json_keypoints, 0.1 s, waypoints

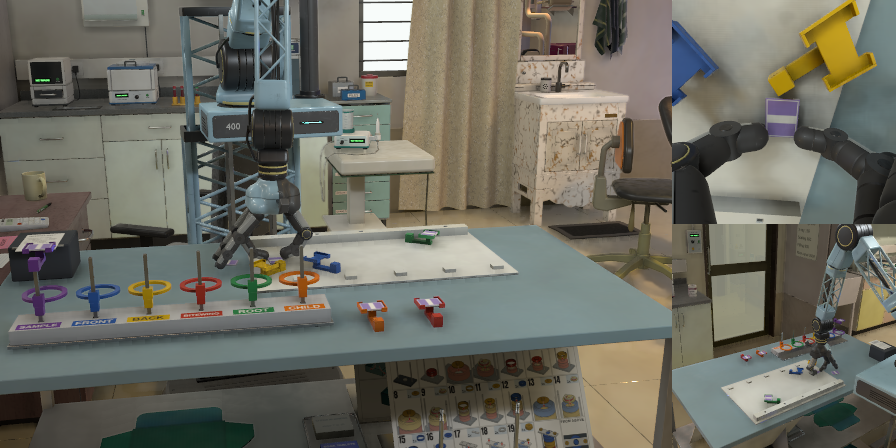R 563 -39 18, 0 -3 -100, 0 -100 3, 23, tips 0 -27 158, 30 116 164, 0 19 160, -30 114 166. Base. Camera 2092 -330 524, -93 26 -27, 27 96 -1
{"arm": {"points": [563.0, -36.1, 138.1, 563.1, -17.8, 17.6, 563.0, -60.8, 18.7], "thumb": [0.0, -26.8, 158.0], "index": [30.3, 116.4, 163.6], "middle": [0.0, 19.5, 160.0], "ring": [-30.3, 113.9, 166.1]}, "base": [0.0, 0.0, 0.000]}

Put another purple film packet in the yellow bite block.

{"arm": {"points": [559.7, -47.5, 130.1, 559.7, -36.7, 9.7, 559.8, -64.9, 10.5], "thumb": [0.0, -19.8, 155.0], "index": [30.3, 108.4, 169.1], "middle": [0.0, 10.1, 155.2], "ring": [-30.3, 108.8, 169.7]}, "base": [0.0, 0.0, 0.001]}
